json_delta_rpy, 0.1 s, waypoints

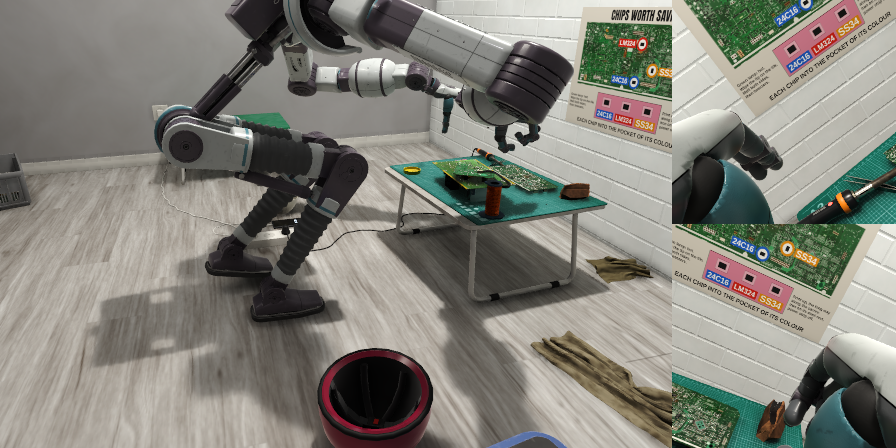R 717 -190 450, 33 12 -94, 94 -16 31, 9, tips 24 37 133, 26 79 135, 8 54 93. L 821 277 425, 30 -6 -95, -93 19 -30, 119, tips 22 14 152, 29 -129 154, 6 -130 154. Base. Camera -252 -1388 843, 29 87 -39, 95 -33 -2

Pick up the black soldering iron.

{"right": {"position": {"x": 0.1, "y": 0.0, "z": 0.5}, "rotation": {"roll": 0.4, "pitch": 0.0, "yaw": 0.6}, "thumb": {"thumb_x": 0.1, "thumb_y": -0.1, "thumb_z": 0.0}, "index": {"index_x": 0.5, "index_y": -0.2, "index_z": -0.1}, "middle": {"middle_x": 0.0, "middle_y": 0.0, "middle_z": 0.1}}, "left": {"position": {"x": -1.3, "y": -0.7, "z": 1.7}, "rotation": {"roll": 0.0, "pitch": -0.2, "yaw": 0.0}, "thumb": {"thumb_x": 0.1, "thumb_y": -0.5, "thumb_z": 0.3}, "index": {"index_x": 0.3, "index_y": 0.6, "index_z": 0.5}, "middle": {"middle_x": 0.1, "middle_y": 0.3, "middle_z": 0.1}}, "base": {"forward": 44.1, "left": -4.6, "turn_left": -0.8}}
